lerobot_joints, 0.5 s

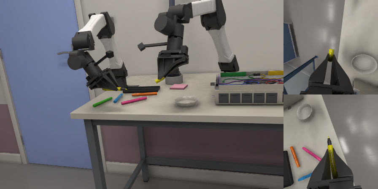R joints 1 28 85 65 57 105, 472 -165 103, 2 55 -84, 97 -21 -11, 14. L joints 29 32 64 61 96 105, 501 26 145, 40 -10 -91, -89 20 -42, 13. Camera 1396 209 332, -93 -27 -26, -25 96 -10
{"right_j1.pos": 0.9, "right_j2.pos": 28.5, "right_j3.pos": 84.6, "right_j4.pos": 64.8, "right_j5.pos": 57.0, "right_j6.pos": 105.4, "right_grip.pos": 18, "left_j1.pos": 29.4, "left_j2.pos": 31.6, "left_j3.pos": 63.7, "left_j4.pos": 60.9, "left_j5.pos": 96.4, "left_j6.pos": 105.1, "left_grip.pos": 18}

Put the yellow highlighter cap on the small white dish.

{"right_j1.pos": 2.6, "right_j2.pos": 28.7, "right_j3.pos": 89.5, "right_j4.pos": 60.3, "right_j5.pos": 57.1, "right_j6.pos": 97.7, "right_grip.pos": 5, "left_j1.pos": 25.8, "left_j2.pos": 29.4, "left_j3.pos": 68.3, "left_j4.pos": 67.6, "left_j5.pos": 90.1, "left_j6.pos": 86.9, "left_grip.pos": 4}
